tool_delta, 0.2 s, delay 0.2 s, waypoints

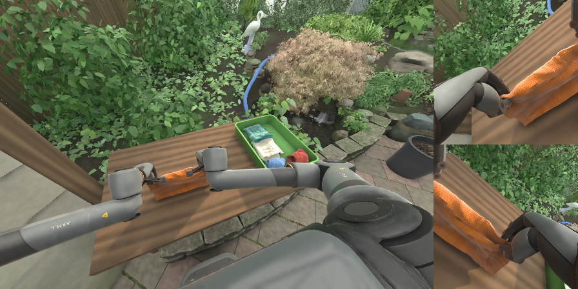R -60 554 368, -1 100 1, -37 -1 93, 6, tips 18 38 122, 25 60 124, 6 61 124, -13 55 121. L -266 550 300, -1 100 2, 30 2 -95, 0, tips 17 -42 122, 25 -59 124, 6 -58 124, -13 -54 121. Base. Camera 681, 0 73 68, 100 0 0

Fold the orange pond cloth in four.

R499519516506499500494t502521491i499486495m500494497r500501500 L500481517497500500499t503481492i499513495m500506497r500499500 B500500500
